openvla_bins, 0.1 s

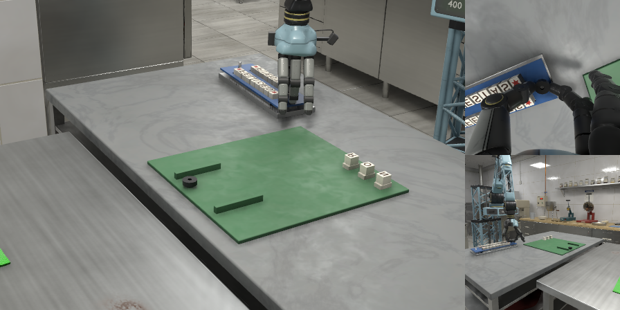R 146 -153 1865, -3 91 42, 2 42 -91, 23, tips 0 -25 175, 30 96 176, 0 21 177, -30 97 175. Camera 702, 2 -91 -42

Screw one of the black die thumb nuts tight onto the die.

128 128 128 127 166 146 13 128 127 128 128 128 128 128 129 129 128 127 129
